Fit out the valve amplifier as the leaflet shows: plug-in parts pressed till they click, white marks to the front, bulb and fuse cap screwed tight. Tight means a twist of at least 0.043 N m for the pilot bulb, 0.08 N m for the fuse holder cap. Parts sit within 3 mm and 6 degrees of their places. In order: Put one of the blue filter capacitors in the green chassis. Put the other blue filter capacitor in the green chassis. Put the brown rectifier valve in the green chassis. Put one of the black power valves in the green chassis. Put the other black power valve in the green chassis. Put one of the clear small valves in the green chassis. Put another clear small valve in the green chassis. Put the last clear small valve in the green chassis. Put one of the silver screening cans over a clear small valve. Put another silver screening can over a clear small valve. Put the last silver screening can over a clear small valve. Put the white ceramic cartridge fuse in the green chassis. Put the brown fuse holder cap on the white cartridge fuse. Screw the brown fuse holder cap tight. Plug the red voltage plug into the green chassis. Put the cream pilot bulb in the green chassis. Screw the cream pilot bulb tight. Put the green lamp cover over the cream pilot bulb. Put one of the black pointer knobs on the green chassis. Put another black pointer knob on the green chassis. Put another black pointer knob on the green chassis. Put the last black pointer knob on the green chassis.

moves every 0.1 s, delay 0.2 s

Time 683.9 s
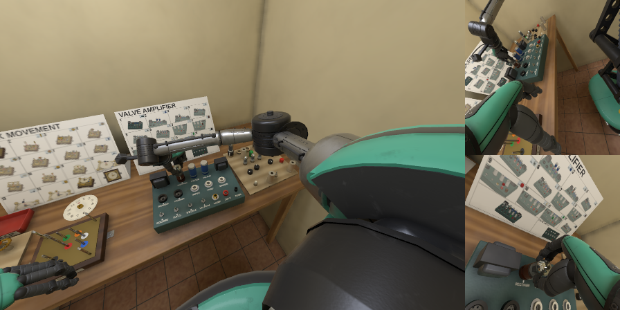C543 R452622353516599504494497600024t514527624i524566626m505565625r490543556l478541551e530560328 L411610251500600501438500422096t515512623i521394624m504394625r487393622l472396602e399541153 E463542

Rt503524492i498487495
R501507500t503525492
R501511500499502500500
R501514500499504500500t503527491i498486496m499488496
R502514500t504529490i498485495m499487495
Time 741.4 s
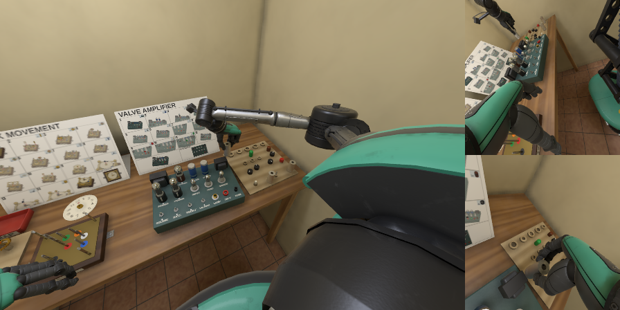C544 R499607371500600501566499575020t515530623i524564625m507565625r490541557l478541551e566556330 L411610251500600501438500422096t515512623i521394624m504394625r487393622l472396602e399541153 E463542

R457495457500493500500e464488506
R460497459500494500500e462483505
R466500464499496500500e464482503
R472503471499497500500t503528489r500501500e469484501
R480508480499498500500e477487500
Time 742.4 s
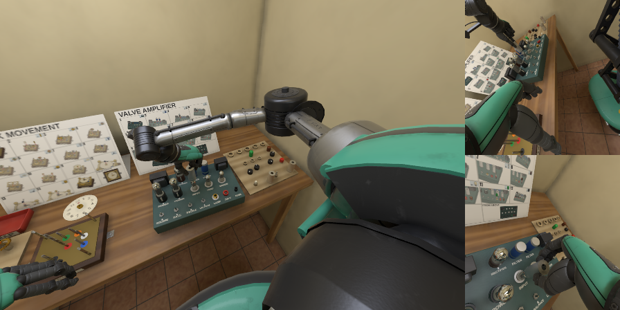C544 R469608341501600501556499583020t515530624i524564625m507565625r490543556l478542551e537547332 L411610251500600501438500422096t515512623i521394624m504394625r487393622l472396602e399541153 E463542

hold
R499503500501500499500
R498508500e493499499
R499516499e493498499
R500522500e495501499
R500526500
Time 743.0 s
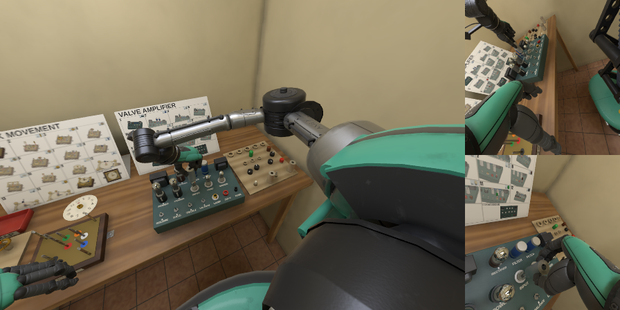C544 R468610341501600501556498583020t515530624i524564625m507565625r490543556l478542551e535547332 L411610251500600501438500422096t515512623i521394624m504394625r487393622l472396602e399541153 E463542

R500525500
R501518500
R500511500
R500509500
R500509500
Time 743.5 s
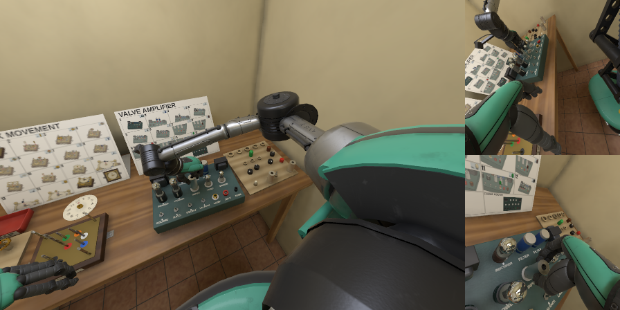C544 R468622341502600501556498583020t515530624i524564625m507565625r490543556l478542551e534550331 L411610251500600501438500422096t515512623i521394624m504394625r487393622l472396602e399541153 E463542

R500510500
R501512500
hold
Rt504529488
R500509500t503530488m499485494
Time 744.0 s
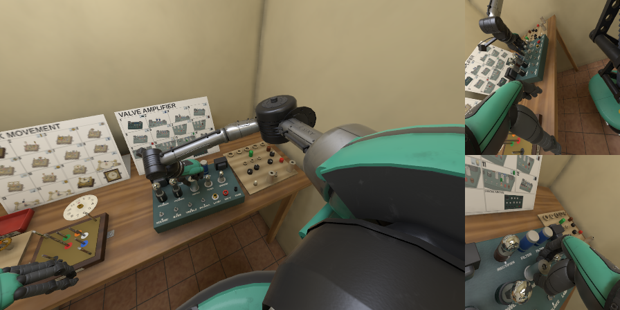C543 R468625341501600502556498583020t515530623i524564625m507565625r490543556l478542551e533552332 L410610251500600501438501422096t515512623i521394624m504394625r487393622l472396602e399541153 E463542

hold
R501508500t503531487i498486495
R501503500
R501498500
R500498500
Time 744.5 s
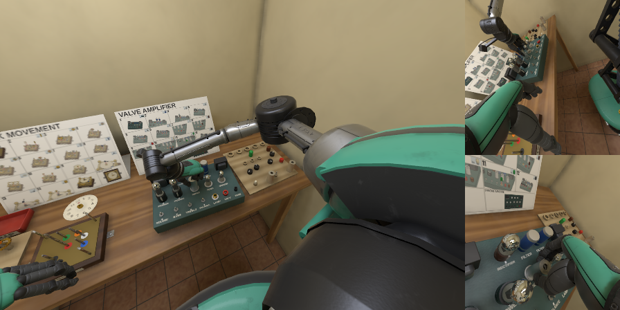C543 R468625341501600502556497583020t515530623i524563624m506565624r490543556l478542551e533552331 L410610251500600501438500422096t515512623i521394624m504394625r487393622l472396602e399541153 E463542

hold
hold
Rt502524491i498490497m499488495
R500500500t501508498i499496499m500496499
Rt500499500i500501500m500501500
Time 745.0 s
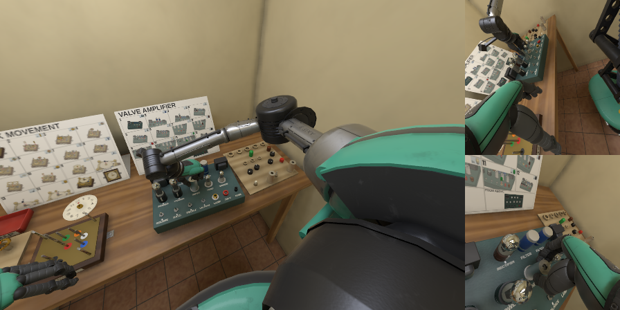C544 R468624341501600502556498583020t515530624i525563624m506565625r490543556l478542551e533552331 L411610251500600501438500422096t515512623i521394624m504394625r487393622l472396602e399541153 E463542

Rt500499500i500501500
Rt500499500i500502500m500502500
Rt500498500i500502500m500502500
Rt500495500i500505500m500505500r500499501l500499501
Rt500495500i499505500r500500503
Rr500499504l501498505
R501498500t500497500i499503500m500502500r500497505l501499503
R502489501r500498506l501498504
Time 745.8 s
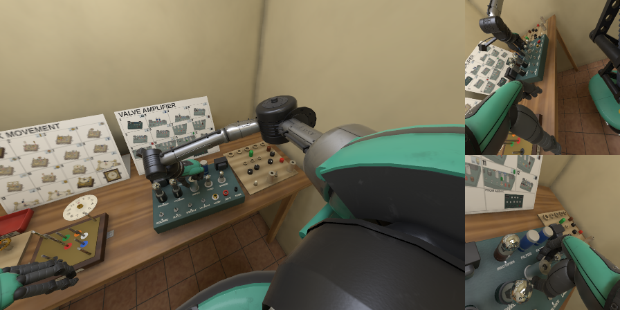C544 R468624341501600502556498583033t515523624i524570625m506571625r490542557l478541552e533552331 L411610251500600501438500422096t515512623i521394624m504394625r487393622l472396602e399541153 E463542

R504479501r500499505l501498503e505487503
R511471502
R522469505l500500502
R538477509
R552489512l500501501
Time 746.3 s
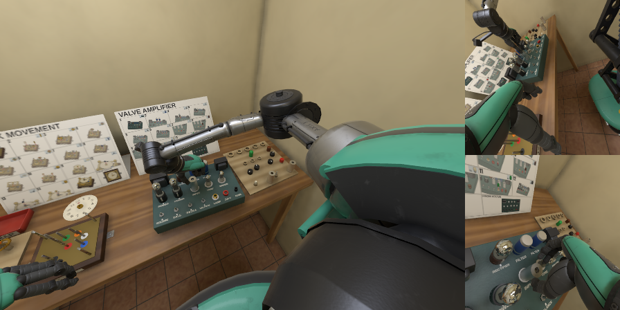C544 R470617341501600502556498583038t515520624i523573625m506573625r490540565l479538558e536548332 L411610251500600501438500422096t515512623i521394624m504394625r487393622l472396602e399541153 E463542

R560500513e560493498
R563508514e562494492
R563512514
R563512514500500500500
R563513514
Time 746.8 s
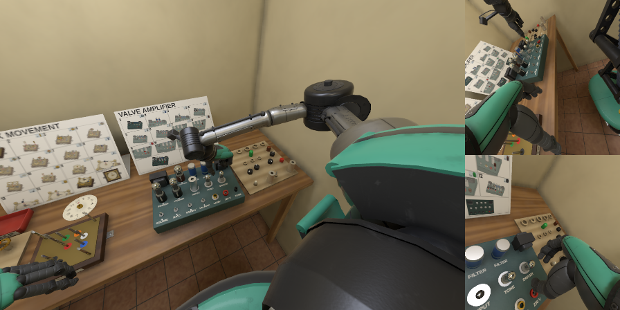C544 R496612347501600501555498583038t515520624i523573625m506573625r490540566l478539559e563543332 L411610251500600501438500422096t515512623i521394624m504394625r487393622l472396602e399541153 E463542

R563512514l500500501
R562512514500500500500
R559512513
R553513511500500500500
R544515510
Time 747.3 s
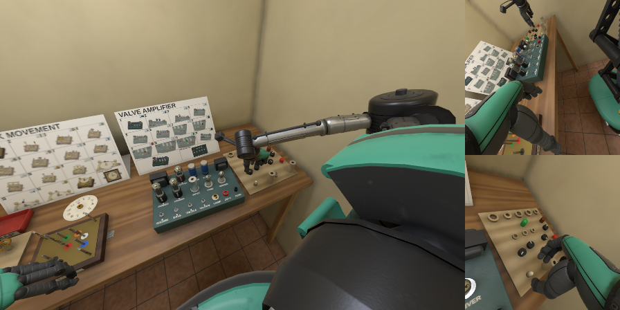C544 R529619354501600501555499583038t515520624i523573625m506573625r490540566l478539560e594543318 L411610251500600501438500422096t515512623i521394624m504394625r487393622l472396602e399541153 E463542

R532518507
R522518505
R511512503
hold
hold
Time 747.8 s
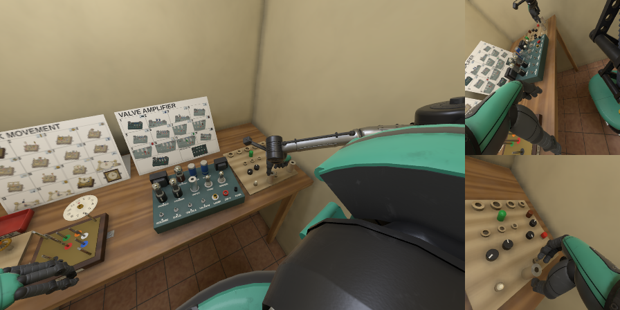C544 R550628359501600501555499584038t515520624i523573625m506573625r490540566l478539560e606541306 L411610251500600501438500422096t515512623i521394624m504394625r487393622l472396602e399541153 E463542

hold
hold
R500503500
R500507500
R500511499
R500512499
